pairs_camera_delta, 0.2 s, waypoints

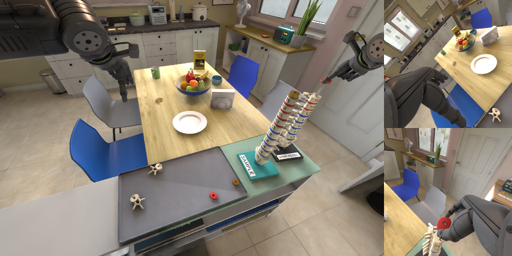R 490 -176 545, -27 38 88, 81 -41 42, 18, tips 13 17 105, 13 59 106, 6 37 57, -8 34 51, -18 34 46. L -189 -113 445, 0 72 69, 14 69 -71, 81, tips 13 10 103, 18 -89 104, 3 -90 105, -11 -90 102, -24 -88 86. Base. Head -8 44. Camera 664, 0 -72 -70

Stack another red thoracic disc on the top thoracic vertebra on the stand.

R: position x=+0 y=+13 z=+13 grip=-15 thumb thumb_x=+0 thumb_y=+7 thumb_z=-1 index index_x=+1 index_y=-6 index_z=-1 middle middle_x=+0 middle_y=+0 middle_z=+0 ring ring_x=+0 ring_y=+0 ring_z=+0 little little_x=+0 little_y=+0 little_z=-1 | L: position x=+0 y=+0 z=+0 rotation rx=+0.0 ry=+0.1 rz=-0.1 | base forward=+0 left=+0 turn_left=+0.0 | head pan=-0.1 tilt=+0.0
